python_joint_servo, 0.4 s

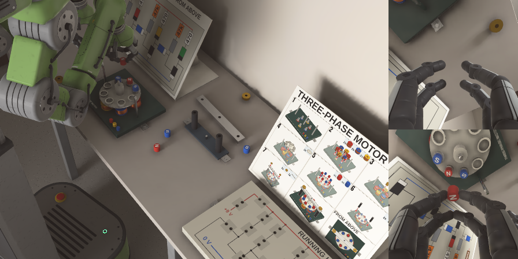R joints -18 -43 69 93 139 128 28, 408 -72 945, 25 17 -95, -59 81 -1, 14, tips 19 -15 147, 18 15 146, -18 6 143, -18 -6 142. L joints -12 -26 60 78 121 147 83, 422 126 890, 0 -1 -100, -65 76 -1, 24, tips 18 20 147, 18 -20 146, -18 -20 146, -18 20 146. Torso joints 742. Base. Camera -427 -1011 2005, 52 40 -75, 62 -79 0
right.servo_j([-0.308, -0.742, 1.197, 1.620, 2.433, 2.228, 0.484])
right.gripper.move(0.014)
right.move_thumb(0.019, -0.015, 0.147)
right.move_index(0.018, 0.015, 0.146)
right.move_middle(-0.018, 0.006, 0.143)
right.move_ring(-0.018, -0.006, 0.142)
left.servo_j([-0.204, -0.452, 1.053, 1.360, 2.115, 2.560, 1.450])
left.gripper.move(0.024)
left.move_thumb(0.018, 0.020, 0.147)
left.move_index(0.018, -0.020, 0.146)
left.move_middle(-0.018, -0.020, 0.146)
left.move_ring(-0.018, 0.020, 0.146)
torso.move(0.742)
base.move(0.000, 0.000, 0.000)

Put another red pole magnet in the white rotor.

right.servo_j([-0.475, -0.763, 0.993, 1.698, 2.563, 2.006, 0.629])
right.gripper.move(0.000)
right.move_thumb(0.019, -0.001, 0.141)
right.move_index(0.018, -0.005, 0.138)
right.move_middle(-0.018, -0.003, 0.138)
right.move_ring(-0.018, 0.003, 0.138)
left.servo_j([-0.204, -0.451, 1.053, 1.360, 2.116, 2.559, 1.450])
left.move_thumb(0.018, 0.021, 0.146)
left.move_ring(-0.018, 0.019, 0.146)
